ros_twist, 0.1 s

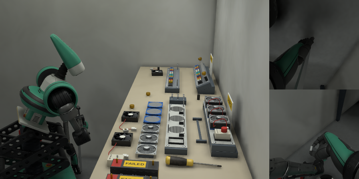R 340 308 440, -39 69 -61, 92 23 -32, 6, tips 16 31 124, 17 59 124, 7 45 63, -10 43 56, -22 42 51. L 357 353 123, 81 37 -45, 41 20 89, 31, tips 55 -104 74, 27 -143 97, 5 -156 97, -17 -142 101, -40 -123 85. Base. Camera -105 -2036 1509, 34 89 -31, 93 -36 -1

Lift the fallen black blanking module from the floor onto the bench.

right_twist: {linear: {x: 0.000, y: 0.000, z: 0.000}, angular: {x: 0.00, y: 0.00, z: 0.00}}
right_gripper: {position: 0.000}
right_thumb: {thumb_x: 0.000, thumb_y: 0.000, thumb_z: 0.000}
right_index: {index_x: 0.000, index_y: 0.000, index_z: 0.000}
right_middle: {middle_x: 0.000, middle_y: 0.000, middle_z: 0.000}
right_ring: {ring_x: 0.000, ring_y: 0.000, ring_z: 0.000}
right_little: {little_x: 0.000, little_y: 0.000, little_z: 0.000}
left_twist: {linear: {x: 0.000, y: 0.000, z: 0.000}, angular: {x: 0.00, y: 0.00, z: 0.00}}
left_gripper: {position: 0.030}
left_thumb: {thumb_x: 0.000, thumb_y: 0.000, thumb_z: 0.000}
left_index: {index_x: 0.000, index_y: 0.000, index_z: 0.000}
left_middle: {middle_x: -0.010, middle_y: 0.005, middle_z: 0.005}
left_ring: {ring_x: 0.000, ring_y: 0.000, ring_z: 0.000}
left_little: {little_x: 0.000, little_y: 0.000, little_z: 0.000}
cmd_vel: {linear: {x: 0.024, y: -0.012}, angular: {z: 0.00}}
